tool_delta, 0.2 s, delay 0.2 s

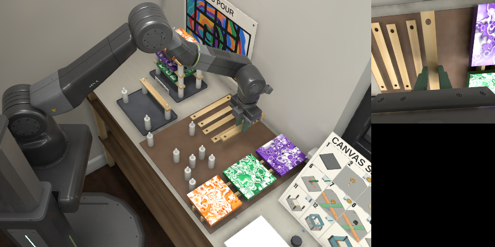R 205 1038 826, 0 100 0, 58 0 -81, 21. Base. Camera 1919, 0 78 63, 100 0 0

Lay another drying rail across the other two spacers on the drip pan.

R489486455500500477479 B500500500
